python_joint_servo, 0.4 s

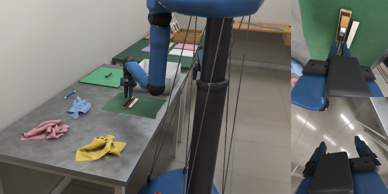R joints 39 -6 116 0 -110 -129, 319 -410 870, 0 0 -100, 100 0 0, 94. L joints -8 -6 112 0 -106 -46, 393 169 850, 0 0 -100, -82 -58 0, 19. Torso joints 723. Base. Camera -1098 1247 1612, 72 -58 -38, -62 -78 4
right.servo_j([0.685, -0.112, 2.024, 0.003, -1.911, -2.255])
right.gripper.move(0.094)
left.servo_j([-0.146, -0.097, 1.947, 0.001, -1.850, -0.810])
left.gripper.move(0.019)
torso.move(0.723)
base.move(0.000, 0.000, 0.000)

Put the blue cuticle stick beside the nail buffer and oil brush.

left.servo_j([-0.091, -0.052, 1.971, -0.009, -1.883, -0.859])
